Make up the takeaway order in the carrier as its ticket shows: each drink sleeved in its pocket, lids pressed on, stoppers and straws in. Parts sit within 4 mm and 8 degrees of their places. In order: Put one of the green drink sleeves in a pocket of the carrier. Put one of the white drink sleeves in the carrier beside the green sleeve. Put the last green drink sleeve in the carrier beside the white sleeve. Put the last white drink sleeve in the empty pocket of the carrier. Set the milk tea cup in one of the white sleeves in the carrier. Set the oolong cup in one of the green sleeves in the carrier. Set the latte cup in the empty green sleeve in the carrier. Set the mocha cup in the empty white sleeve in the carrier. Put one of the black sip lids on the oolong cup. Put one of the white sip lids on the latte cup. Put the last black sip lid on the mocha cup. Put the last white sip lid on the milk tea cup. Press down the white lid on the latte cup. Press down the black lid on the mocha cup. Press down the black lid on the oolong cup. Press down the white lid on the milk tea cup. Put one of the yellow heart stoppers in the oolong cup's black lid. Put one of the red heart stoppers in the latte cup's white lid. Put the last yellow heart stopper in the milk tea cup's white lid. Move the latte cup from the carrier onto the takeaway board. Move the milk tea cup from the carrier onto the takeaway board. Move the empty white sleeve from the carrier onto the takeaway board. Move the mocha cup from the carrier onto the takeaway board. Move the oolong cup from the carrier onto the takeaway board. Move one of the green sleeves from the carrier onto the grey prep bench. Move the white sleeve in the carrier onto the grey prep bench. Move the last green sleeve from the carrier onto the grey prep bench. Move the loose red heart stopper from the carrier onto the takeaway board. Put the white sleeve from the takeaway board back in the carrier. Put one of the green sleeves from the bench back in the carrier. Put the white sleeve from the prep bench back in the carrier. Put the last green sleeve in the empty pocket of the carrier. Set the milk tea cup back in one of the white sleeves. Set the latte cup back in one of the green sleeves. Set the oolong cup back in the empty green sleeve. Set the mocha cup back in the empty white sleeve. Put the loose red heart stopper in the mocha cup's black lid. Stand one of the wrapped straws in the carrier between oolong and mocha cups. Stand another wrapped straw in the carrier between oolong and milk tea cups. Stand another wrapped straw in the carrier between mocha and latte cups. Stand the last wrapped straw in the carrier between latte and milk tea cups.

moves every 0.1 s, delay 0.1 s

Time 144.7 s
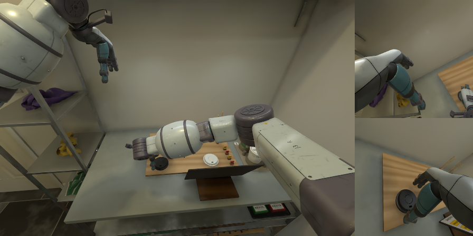C536 R474670382503600504552495586107t521494653i534622655m509622655e564575342 L432547393500600500511500401119t522514652i530370654m506370654e367559301

R500500500
hold
hold
R499511499
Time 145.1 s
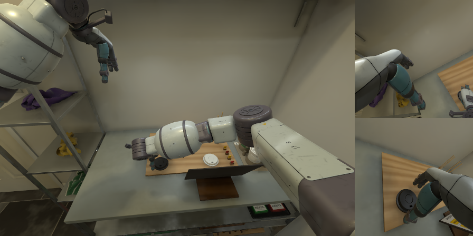C536 R473670382503600504552495585107t521494653i534622655m509622655e564575342 L432548393500600500511500401119t522514652i530370654m506370654e367559301

R497521498500501500500
R494522494
R492513492501501500500
R492506489e491503499
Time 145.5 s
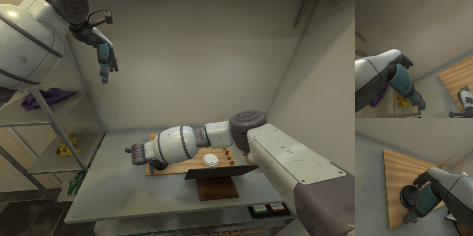C536 R472677380503600504553495584107t521494653i534622655m509622655e561580341 L432548393500600500511500401119t522514652i530370654m506370654e367559301

R492502486501500500500e491501500
R491501486503500499500
R492504487504500497500
R492504488505500496500
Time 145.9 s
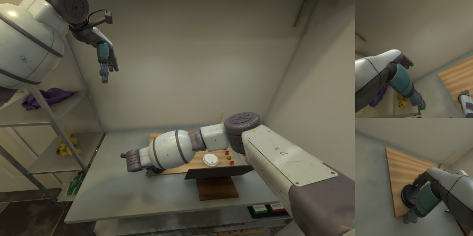C536 R468679375504600507554492584107t521494653i534622655m509622655e557582341 L432548393500600500511500401119t522514652i530370654m506370654e367559301

R493504490505500496500
R496503494503500498500
R499501498
hold
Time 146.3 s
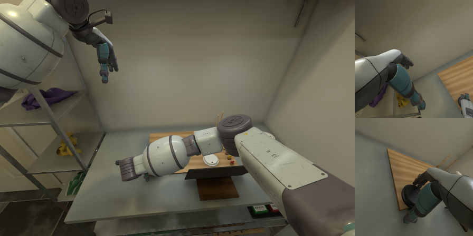C536 R466680372508599513553485583107t521494653i534622655m509622655e552584340 L432548393500600500511500401119t522514652i530370654m506370654e368559301

hold
Rt500501500i500499500m500498500
Rt500505500i500496500m500495500
Rt500508500i500493500m500492500
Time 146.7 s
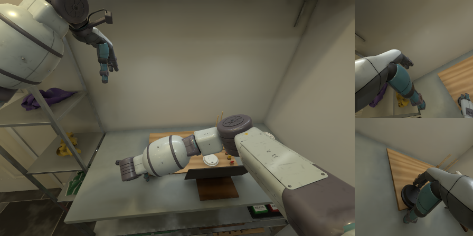C536 R466680372508599513553485583106t521495653i534621655m509621655e552584340 L432548393500600500511500401119t522514652i530370654m506370654e367559301

Rt500510500i500491500m500490500
Rt500510500i500490500m500489500
Rt500510500i500490500m500495500
Rt500499500i500502500m501500500
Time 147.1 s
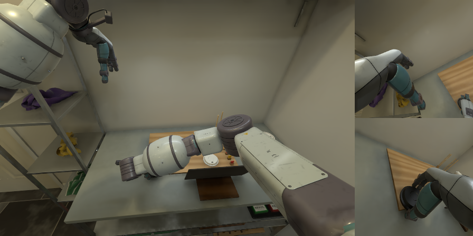C536 R466680372508599513553485583085t521505653i534610655m509610655e552584340 L432548393500600500511500401119t522514652i530370654m506370654e367559301

Rt500503500i500501500m500499500
hold
Rt500504500i500499500
Rt500504500i500498500m500497500
R500497500m500496500
R500493500
R501489500t500504500i500498500
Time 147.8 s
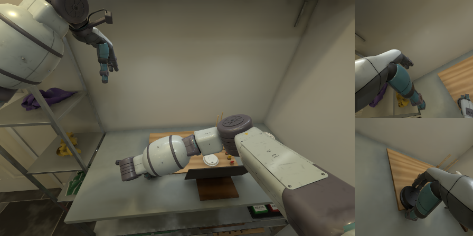C536 R466680372508599513553485583085t521505653i534612655m509610655e552584340 L432548393500600500511500401119t522514652i530370654m506370654e367559301

R503485501e504489504
R512477503e513482505
R523470506e525478505
R536471510e538477503
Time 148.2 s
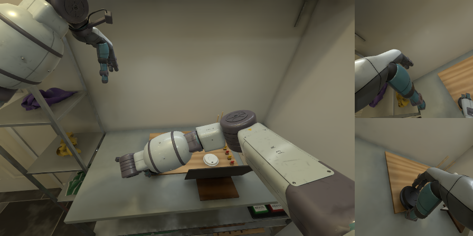C536 R468673372508599513553485583085t521505653i534611655m509610655e555579342 L432548393500600500511500401119t522514652i530370654m506370654e367559301

R546477511e546479501
R552483512e549481498
R553487513500501500500e550483494
R553489514e549485491
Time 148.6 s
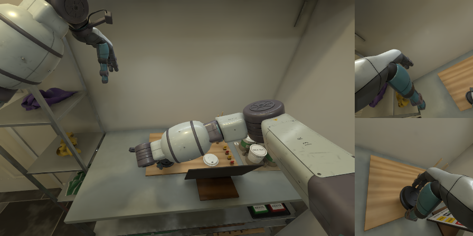C536 R487662377508599513553485583085t521505653i534611655m509610655e574570342 L432548393500600500511500401119t522514652i530370654m506370654e367559301

R554492514e548485489
R554494513e547486486
R554493514e546487484
R554492514500501500500e545487482
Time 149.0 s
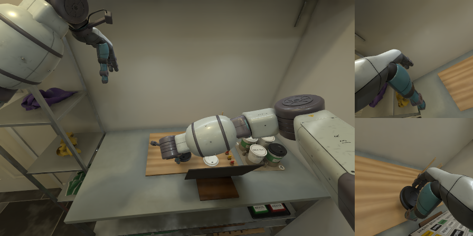C536 R511658383508599513554485583085t521505653i534611655m509610655e596563337 L432548393500600500511500401119t522514652i530370654m506370654e367559301

R555494513e543488480
R554493513e542488478
R554492514e540488476
R554494513500501500500e538490475
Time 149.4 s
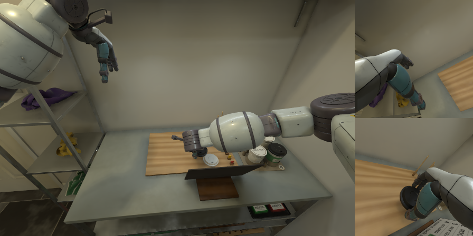C536 R534655389508599513554484582085t521505653i534611655m509610655e615558328 L432547393500600500511500401119t522514652i530370654m506370654e367559301

R554493514e536490474
R554493514e534491474
R554493514e532492473
R553493513500501500500e529493473
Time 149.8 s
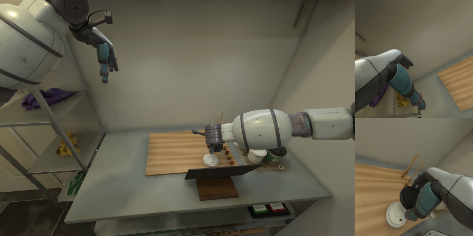C536 R558652395509599513555485582085t521505653i534611655m509610655e631553317 L432548393500600500511500401119t522514652i530370654m506370654e367559301

R553492514e527493473
R554493513e525494474
R554494513e523496474
R554492514e521496475
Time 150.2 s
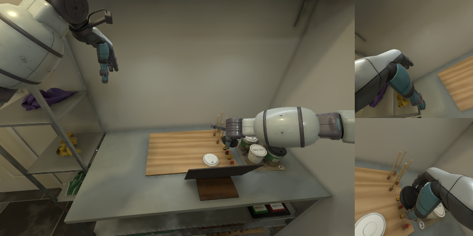C536 R582649401509599512556485582085t521505653i534611655m509610655e643550306 L432548393500600500511500401119t522514652i530370654m506370654e367559301

R554492514501501500500e518496477
R555495513e516498478
R554492515e514497480
R554492514e512497482
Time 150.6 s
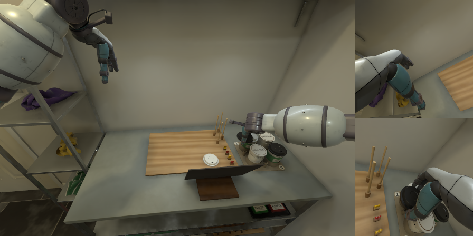C536 R606646407509599512556485581085t521505653i534611655m509610655e652549295 L432548393500600500511500401119t522514652i530370654m506370654e367559301

R554495513e510499485
R554495514501501500500e508500487
R552499514e505501491
R545507511e502503497
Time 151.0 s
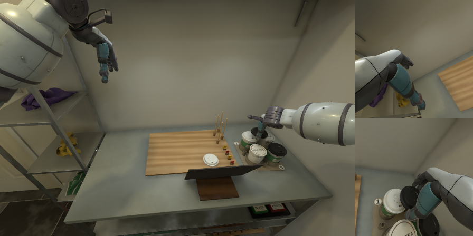C536 R627643413509599512556485581085t521505653i534611655m509610655e656548288 L432548393500600500511500401119t522514652i530370654m506370654e367559301

R534514508
R519518505
R507516503
R501509501
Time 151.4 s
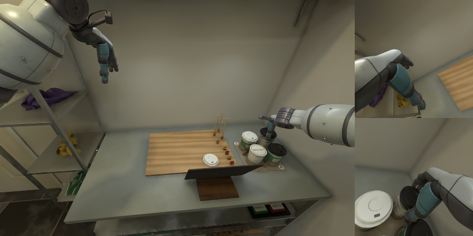C536 R645648417509599512557485581085t521505653i534611655m509610655e656550288 L432548393500600500511500401119t522514652i530370654m506370654e367559301

hold
hold
hold
hold
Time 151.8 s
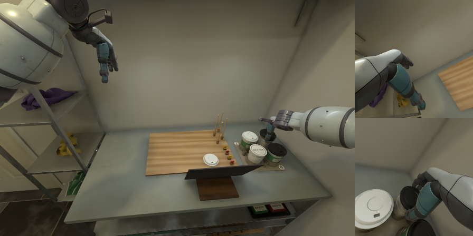C536 R645651418509599513557484581085t521505653i534611655m509610655e656551289 L432548393500600500511500401119t522514652i530370654m506370654e367559301

hold
hold
hold
R500504500499500499500
R500509499498500498500
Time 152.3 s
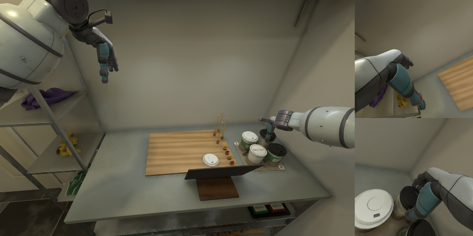C536 R645651418509599513557484581085t521505653i534611655m509610655e656551289 L432548393500600500511500401119t522514652i530370654m506370654e367559301

R500510500498500498500
R500508501
R500506500
R500504499
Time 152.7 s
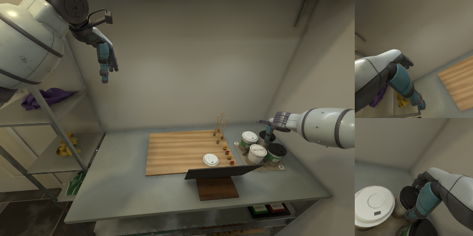C536 R645654417511599511557485581085t521505653i534611655m509610655e654552291 L432548393500600500511500401119t522514652i530370654m506370654e367559301

hold
hold
hold
R500501500m500498499
R500502500t500501500i500499500m500499500
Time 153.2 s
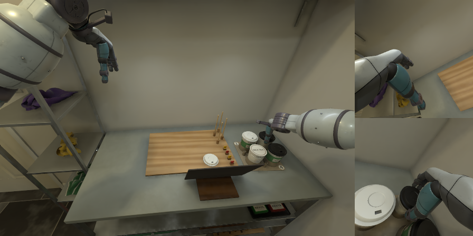C536 R645655417511599511557485581085t521505653i534611655m509610655e654552291 L432548393500600500511500401119t522514652i530370654m506370654e367559301

Rt500499500i500501500m500501500
hold
Rt500499500i500501500m500501500
Rt500498500i500501500m500501500
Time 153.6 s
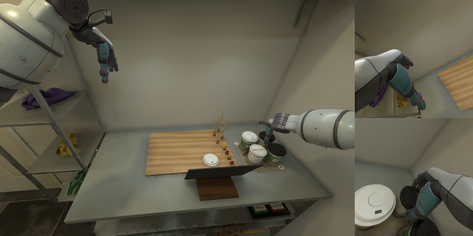C536 R645656417511599511557485581087t521504653i534612655m509611655e654552291 L432548393500600500511500401119t522514652i530370654m506370654e367559301

Rt500496500i500503500m500503500
R500499500t500493500i500508500m500508500
R500491500t500493500i500508500m500509500
R500483500i500504500m500505500
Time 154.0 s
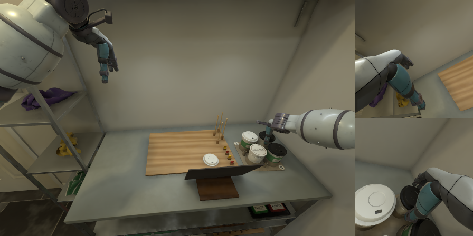C536 R645656417511599511556485581099t521499653i534619655m509617655e654552291 L432548393500600500511500401119t522514652i530370654m506370654e367559301

R500480500e503491496
R500483500
R499490500
R500497500
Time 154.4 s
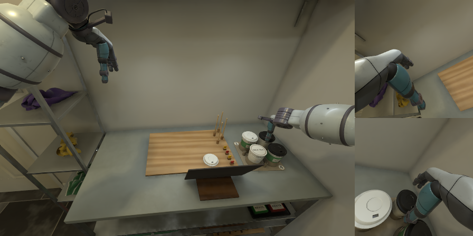C536 R645648417511599511557485581105t521495653i534621655m509620655e656549289 L432548393500600500511500401119t522514652i530370654m506370654e367559301

hold
hold
R496493499500499500500t500503500i500499500m500499500
R489486497500497500500t500506500i500495500m500495500
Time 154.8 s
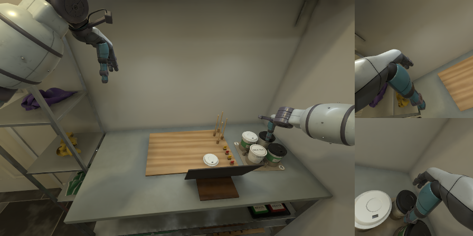C536 R645647417511599511556485581105t521496653i534621655m509620655e656549289 L432548393500600500511500401119t522514652i530370654m506370654e367559301

R476486493499493500500t500509500i500492500m500492500
R463493489498489501500t500510500i500490500m500490500
R455500487498486501500t500511500i500490500m500489500e502496496
R452507486498485501500t500511500i500489500m500489500e500497500
